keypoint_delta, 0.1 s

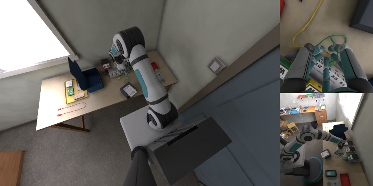R -142 757 636, 24 97 2, -97 24 -9, 28, tips 0 -22 147, 21 -7 146, 13 17 146, -13 18 146, -21 -7 146. Base. Camera 1692, 0 89 46, 100 0 0

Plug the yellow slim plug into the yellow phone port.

R501513499506499502497501500t500500500i500500500m501501500r499501501l500500501 B500500500
